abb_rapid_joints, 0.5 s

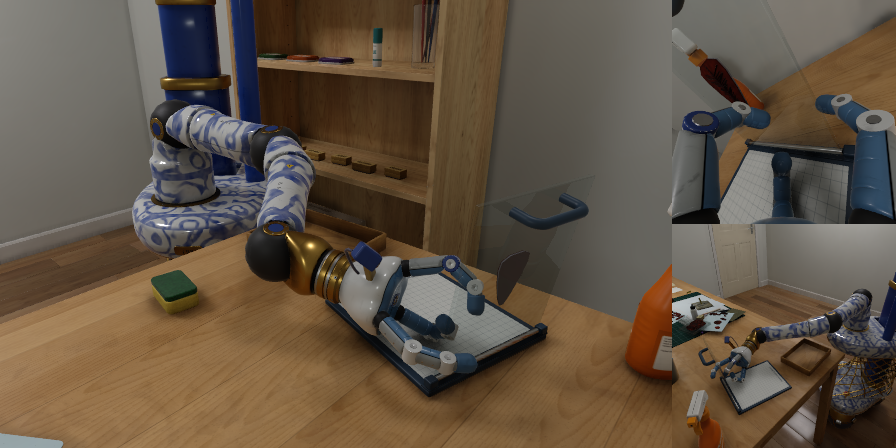R joints -52 90 -79 55 -12 -62 -120, 740 478 59, 49 86 -15, 29 -33 -90, 40, tips 0 -24 134, 39 23 146, -13 5 106. Torso joints 336. Camera 1153 320 362, -92 3 -39, 4 100 -1
MoveAbsJ [-51.8,89.7,-79.3,55.0,-12.0,-62.2,-119.7], vmax, fine, tool0;
g_MoveTo 39.8;
Set_thumb [0.0,-24.0,133.9];
Set_index [39.3,22.5,146.4];
Set_middle [-13.3,5.4,106.2];
Set_torso [336.5];

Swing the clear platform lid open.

MoveAbsJ [-44.2,90.6,-76.9,42.0,-16.7,-60.9,-107.4], vmax, fine, tool0;
g_MoveTo 42.7;
Set_thumb [0.0,-24.1,133.9];
Set_index [38.4,21.5,146.7];
Set_middle [-16.3,9.7,108.9];
